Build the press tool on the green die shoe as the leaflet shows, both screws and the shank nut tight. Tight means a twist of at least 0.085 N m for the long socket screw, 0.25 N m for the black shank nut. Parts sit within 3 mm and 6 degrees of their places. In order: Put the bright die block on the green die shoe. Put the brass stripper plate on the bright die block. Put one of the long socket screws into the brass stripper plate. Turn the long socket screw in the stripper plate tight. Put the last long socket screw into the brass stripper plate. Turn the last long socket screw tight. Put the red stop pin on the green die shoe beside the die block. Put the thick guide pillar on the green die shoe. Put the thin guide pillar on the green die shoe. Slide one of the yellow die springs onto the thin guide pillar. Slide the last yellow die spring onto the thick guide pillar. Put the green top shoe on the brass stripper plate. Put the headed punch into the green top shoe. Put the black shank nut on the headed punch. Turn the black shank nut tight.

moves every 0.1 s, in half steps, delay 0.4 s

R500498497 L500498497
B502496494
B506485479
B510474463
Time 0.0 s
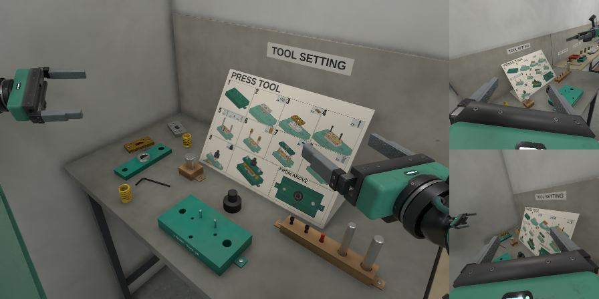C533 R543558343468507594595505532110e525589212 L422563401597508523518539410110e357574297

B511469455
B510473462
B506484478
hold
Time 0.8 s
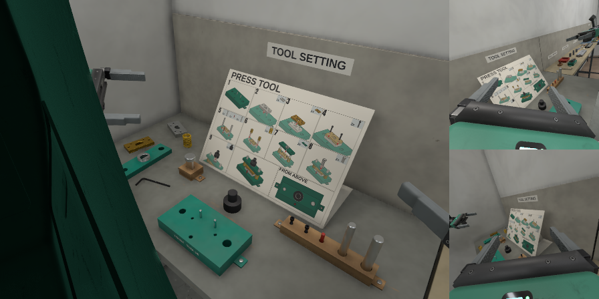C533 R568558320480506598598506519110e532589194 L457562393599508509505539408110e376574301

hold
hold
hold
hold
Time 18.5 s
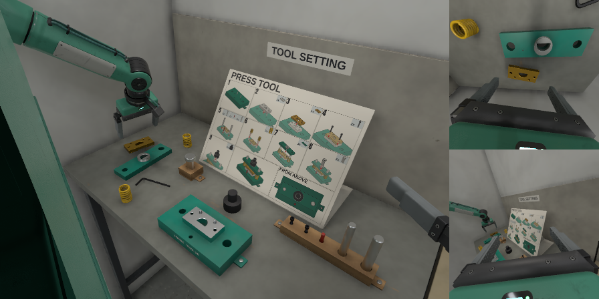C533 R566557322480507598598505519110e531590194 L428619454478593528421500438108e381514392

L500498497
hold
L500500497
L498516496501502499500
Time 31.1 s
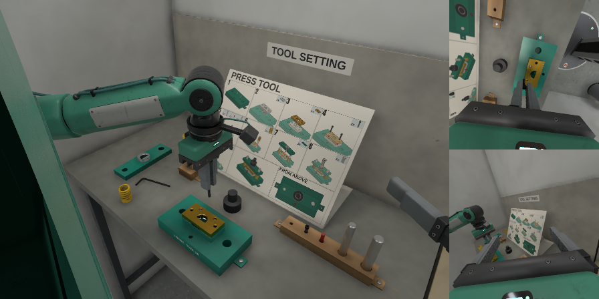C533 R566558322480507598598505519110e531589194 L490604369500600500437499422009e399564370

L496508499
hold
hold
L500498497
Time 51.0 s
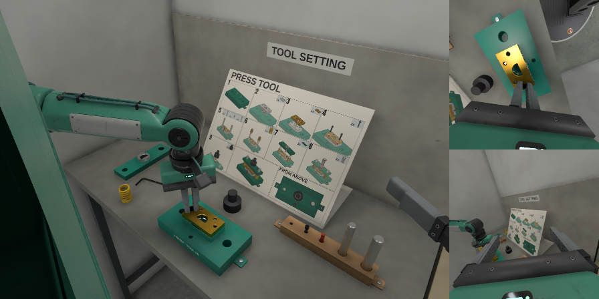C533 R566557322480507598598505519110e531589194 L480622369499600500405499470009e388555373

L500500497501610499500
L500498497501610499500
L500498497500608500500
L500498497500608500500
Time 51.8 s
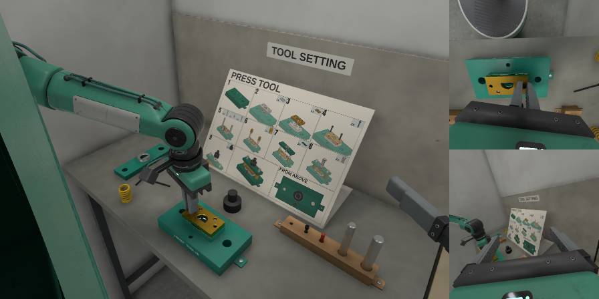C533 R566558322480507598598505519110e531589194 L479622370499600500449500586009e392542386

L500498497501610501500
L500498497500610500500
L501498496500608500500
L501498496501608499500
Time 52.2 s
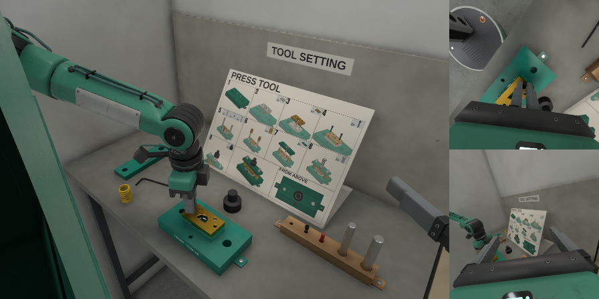C533 R566557322480507598598505519110e531589194 L479622370500600499527501596009e394537390

L501498496501608499500
L501498496500610500500
L501498496500610500500
L501498496501610499500
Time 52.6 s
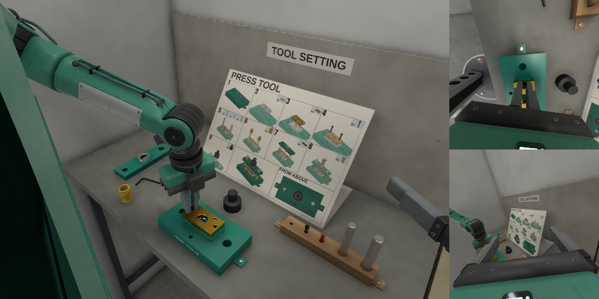C533 R566557322480507598598505519110e531589194 L479622370499600499589501546009e396534393

L501498496501606499500
L501498496500596500500
L501498496500580500500
L501498496500546500500
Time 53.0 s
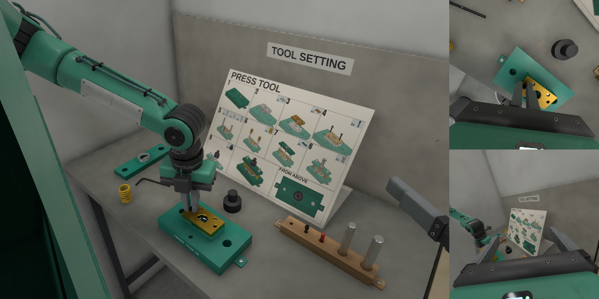C533 R566557322480507598598505519110e531589194 L479622370499600500594501467009e398531395

L501498496500516500500
hold
hold
L501498496499478499510
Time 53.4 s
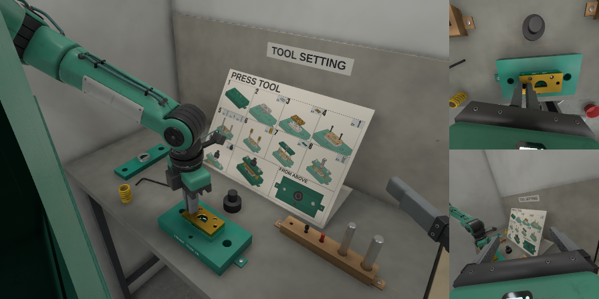C533 R566557322480507598598505519110e531589194 L480622370499600500550500414009e400529396

L501498496499452499500
L500498497500422500500
L499498499500400500500
L499498499500390500500
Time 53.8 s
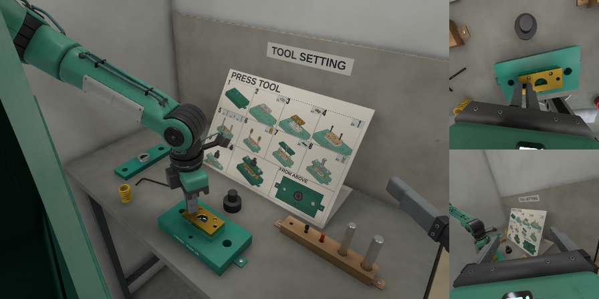C533 R566557322480507598598505519110e531589194 L480622370499600500544500410009e400529396

L499498499500388500500
L499498499500388500500
L499498499500388500500
L500498497500388500500
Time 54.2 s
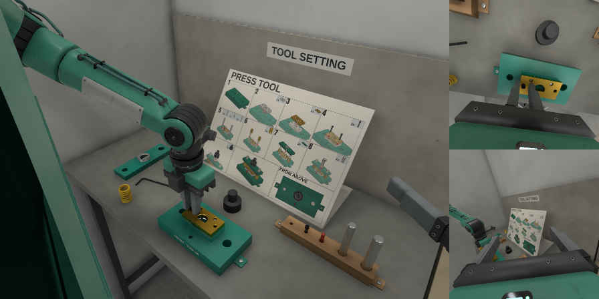C533 R566558322480507598598505519110e531589194 L480622370499600499583500444019e398531395

L498500496500390500500
L498500496499388501500
L499498499499388501500e496514490
L499498499500388500500
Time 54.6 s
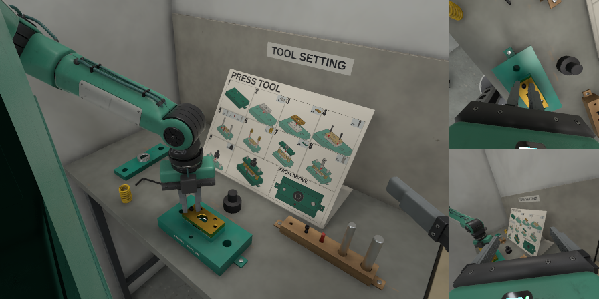C533 R566557322480507598598505519110e531589194 L480622370500600499597500524019e396533393

L498498496500388500500
L498498496500388500500
L500498497500388500500
L500498497500390500500
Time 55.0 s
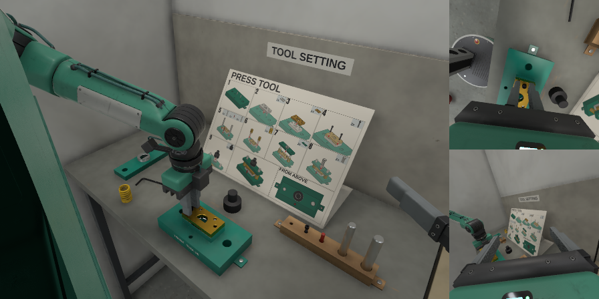C533 R566557322480507598598505519110e531589194 L480622370499600499548501588019e395537391

L500498497500390500500
L500498497500388500500
L500498497500388500500
L500498497500388500500
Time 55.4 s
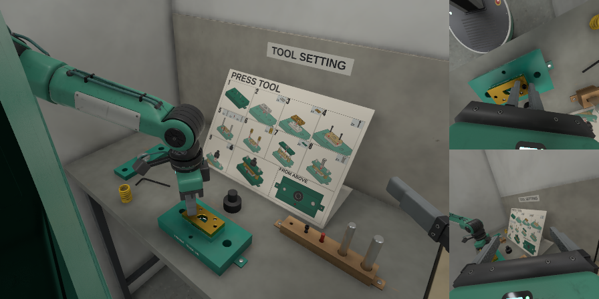C533 R566557322480507598598505519110e531589194 L479622369499600500466500594019e392541387

L500498497500390500481
L500498497500402500500e494534469
L500498497500426500500
L500498497500486500500
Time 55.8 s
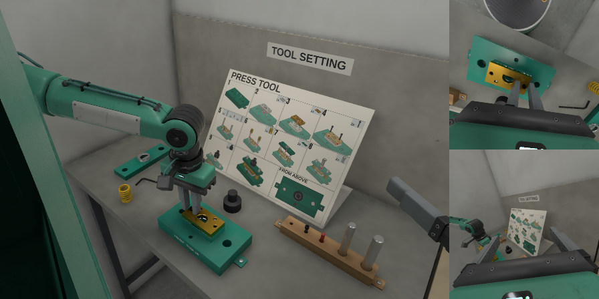C533 R566557322480507598598505519110e531589194 L480622369499600500408499539019e390547381

L500498497501548499500
L500498497501586499500
L500498497500602500500
L500498497500608500500
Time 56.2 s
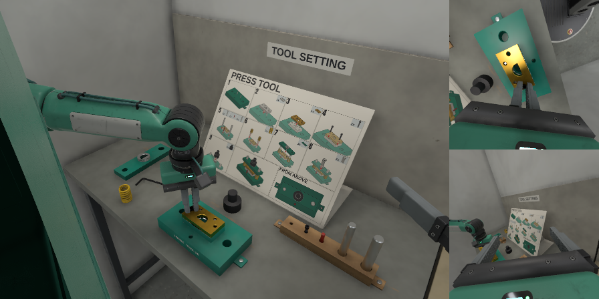C533 R566558322480507598598505519110e531590194 L480622369499600500403499475009e388554374

L500498497500610500500
L500498497501610501500
L500498497501610501500
L500498497500608500500
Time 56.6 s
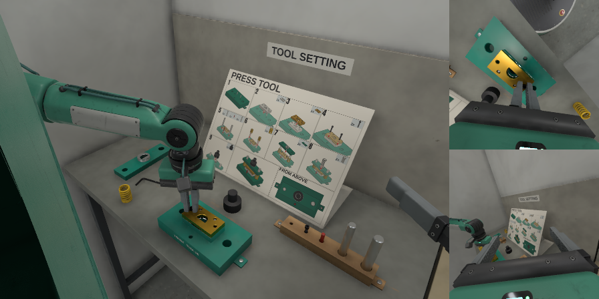C533 R566557322480507598598505519110e531590194 L480622369500600500402500521009e390549380

L500498497501610499500
L500498497501610499500
L500498497500610500500
L500498497500610500500
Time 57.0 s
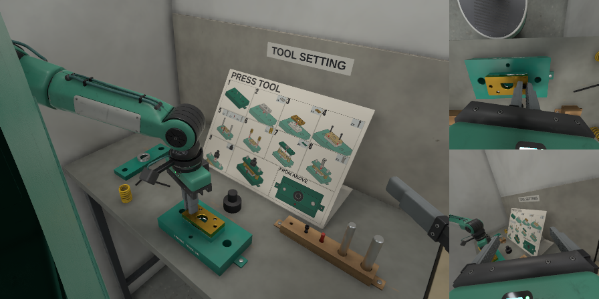C533 R566557322480507598598505519110e531590194 L479622369499600500449500586009e392542386

L500498497500610500500
L501498496501610499500
L501498496501608499500
L501498496500610500500
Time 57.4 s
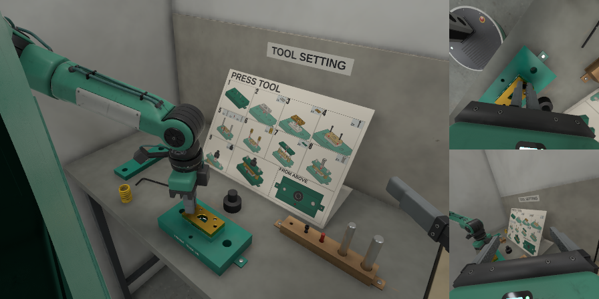C533 R566557322480507598598505519110e531590194 L479622370499600500527501596009e394537390

L501498496501610501500
L501498496501610499500
L501498496501610499500
L501498496500610500500
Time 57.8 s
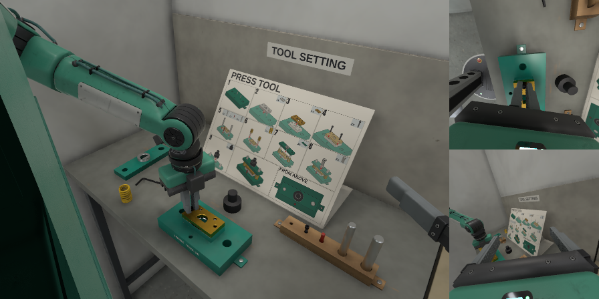C533 R566557322480507598598505519110e531590194 L479622370500600500584501555009e396534393

L501498496500606500500
L501498496500596500500
L501498496500578500500
L501498496500546500500
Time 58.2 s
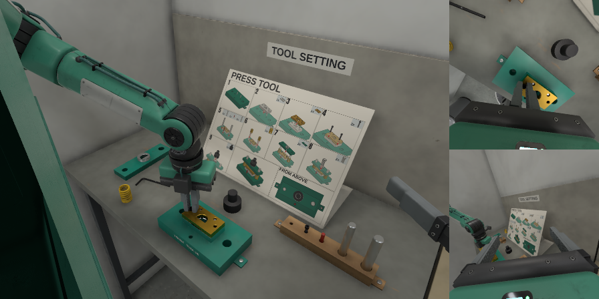C533 R566557322480507598598505519110e531590194 L479622370499600500594501466009e398531395

hold
hold
hold
L501498496500478497510
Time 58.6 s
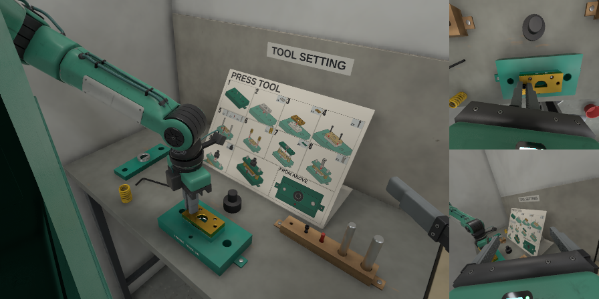C533 R566557322480507598598505519110e531590194 L480622370499600500550500414009e400529396

L501498496499454499500
L500498497500424500500
L500498500500400500500
L499500499500390500500
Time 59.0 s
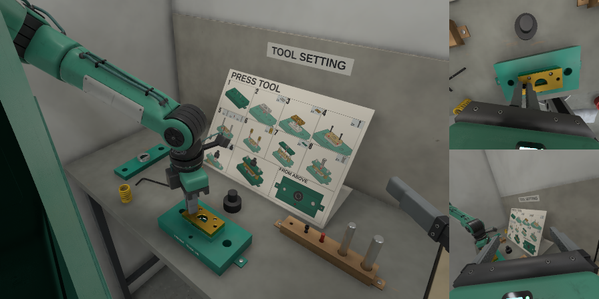C533 R566557322480507598598505519110e531590194 L480622370499600500544500410009e400529397

L499500499500388500500
L497498497500388500500
L497498497500388500500
L499498499500388500500
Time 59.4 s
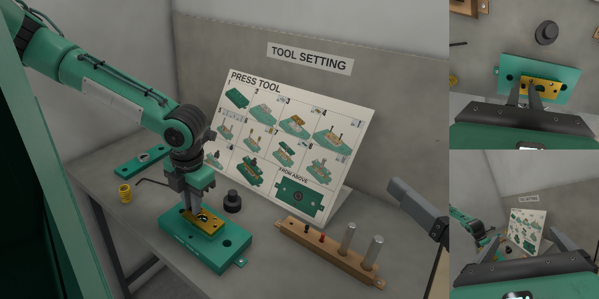C533 R566558322480507598598505519110e531590194 L480622370500600500583500444019e399531395

L500498497500388500500
L500498497500388500500
L498498496500388500500e494512492
L497498497500388500500
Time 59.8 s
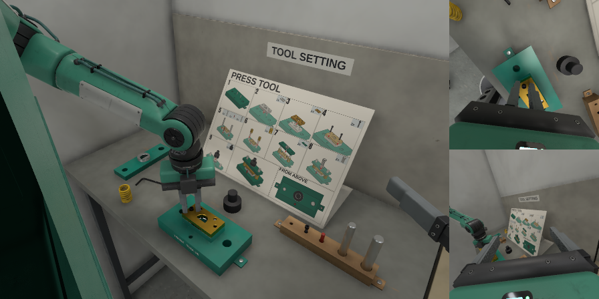C533 R566557322480507598598505519110e531590194 L479623370500600500597500523019e397533393

L500498497500388500500
L500498497499388499500
L500498497499388499500
L498498496499390501500
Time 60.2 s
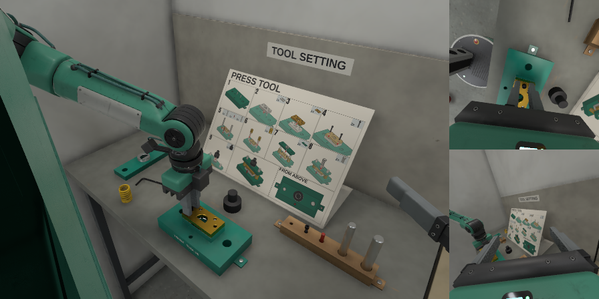C533 R566557322480507598598505519110e531589194 L479623369499600500548500588019e395536391

L498498496499390501500
L500498497500388500500
L500498497500386500500
L500498497500388500500
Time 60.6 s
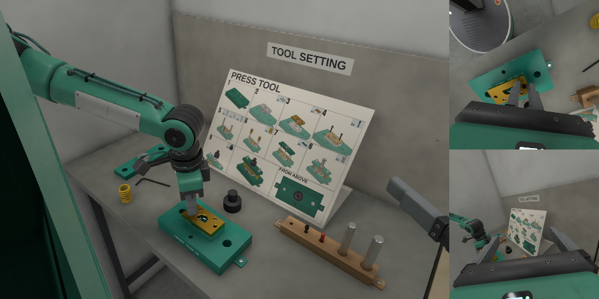C533 R566557322480507598598505519110e531589194 L480623370500600500477500597019e393540387

L501498499500390500481
L500498497500402500500
L499498499501426499500
L500498497501486499500
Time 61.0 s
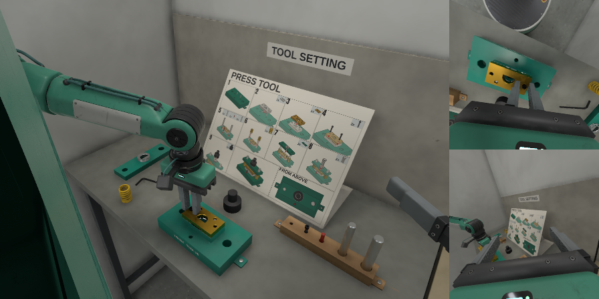C533 R566557322480507598598505519110e531589194 L479623369499600499408500539019e390547382

L500498497501546501500
L500498497501586501500
L500498497500604500500
L500498497500608500500
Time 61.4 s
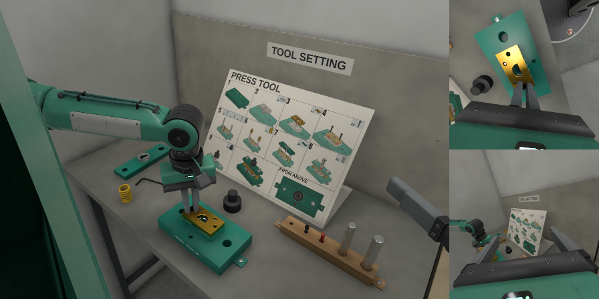C533 R566557322480507598598505519110e531589194 L480622369499600499403499475009e388554375

L500498497500608500500
L500498497501610499500
L500498497501608499500
L500498497500608500500
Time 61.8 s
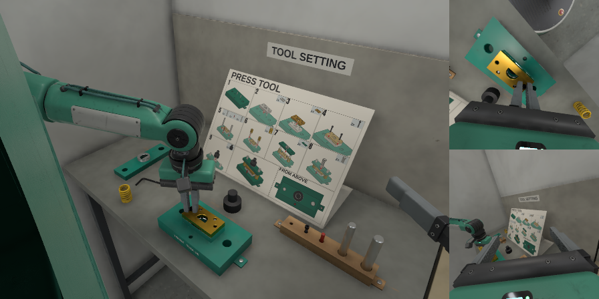C533 R566557322480507598598505519110e531589194 L479622369499600500403499523009e390548380

L500498497500610500500
L501498499500610500500
L501498499501610499500
L503498497501610499500
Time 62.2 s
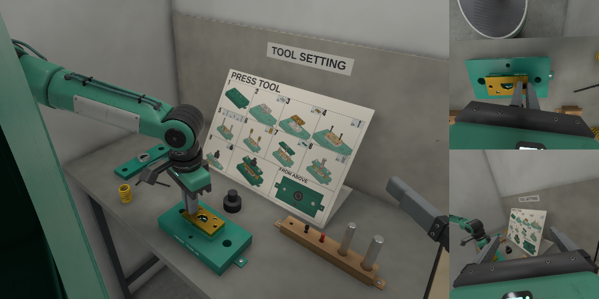C533 R566557322480507598598505519110e531589194 L479623369500600500449500586009e392542386

L503498497503608500500
L501498496501608499500
L501498496500610500500
L501498496500610500500
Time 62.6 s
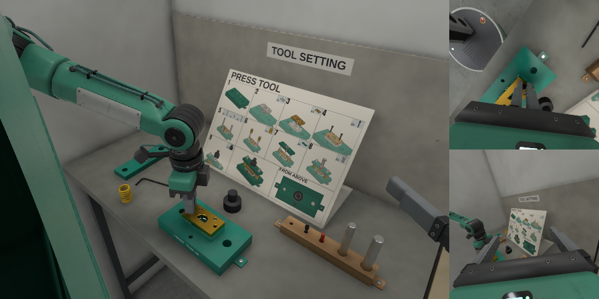C533 R566557322480507598598505519110e531589194 L479623370499600499528501596009e394537390

L501498496501610499500
L501498496501610499500
L501498496500610500500
L501498496500608500500
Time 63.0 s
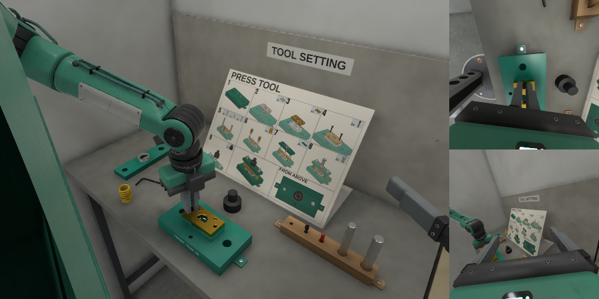C533 R566557322480507598598505519110e531589194 L479623370499600500589501546009e396534393

L501498496501606499500
L503498497501596499500
L503498497500580500500
L501498496500548500500
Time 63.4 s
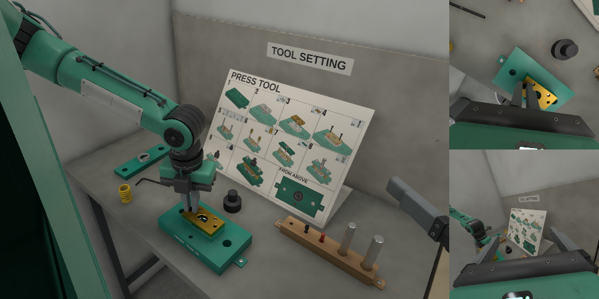C533 R566557322480507598598505519110e531589194 L479623370499600500597501476009e398531395

L501498496500518500500
hold
hold
L501498496499528499500
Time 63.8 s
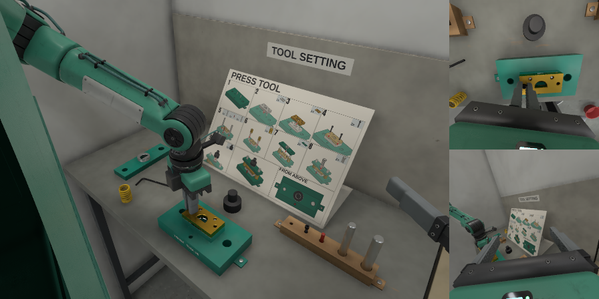C533 R566557322480507598598505519110e531589194 L479623370499600500556501417009e400529396

L501498496499558499500
L501498496501570499500
L500498494501566499500
L500498494500540500500
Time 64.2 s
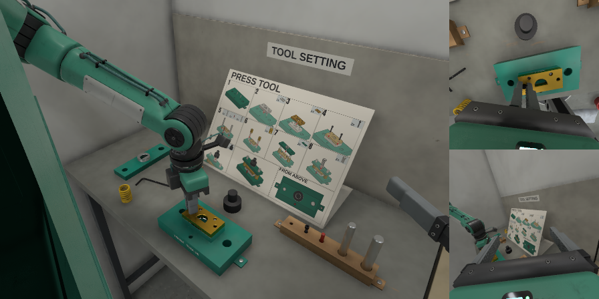C533 R566557322480507598598505519110e531589194 L480623370499600500544500410009e400529397

L498498496500514500500
hold
hold
L498498496500500500512
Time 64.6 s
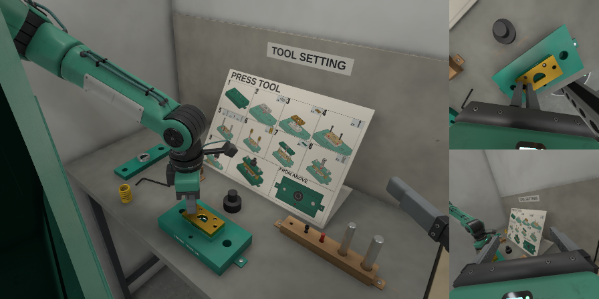C533 R566558322480507598598505519110e531589194 L480623370500600500499500400009e401528397

hold
hold
hold
L501486499
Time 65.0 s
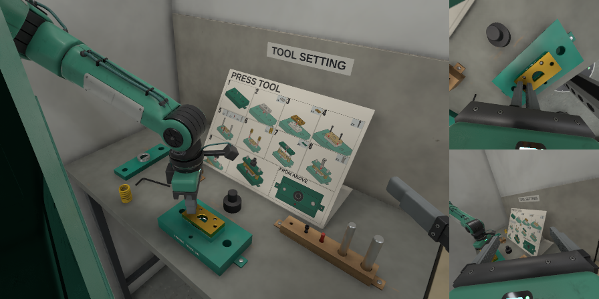C533 R566557322480507598598505519110e531589194 L480623370500600500493500400008e401527397

L503466497500498500500
L520450494500486500500
L548444490500466500500
L575452485499448501503
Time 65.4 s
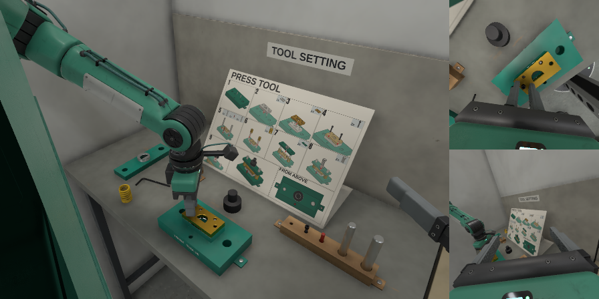C533 R566557322480507598598505519110e531589194 L480622369500600500493500400020e401527397

L591466482499438501500
L599480481500434500500
L600488482500432500500
L600494482500432500500
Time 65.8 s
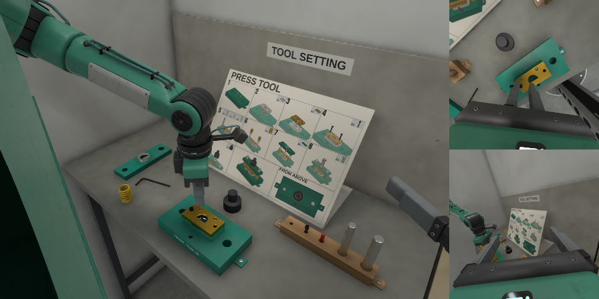C533 R565557322480507598598505519110e531589194 L487612368500600500510500401020e403527398

L597496482500434500500
L593500481501434499503
L591504482501436499500
L587510484500440500500
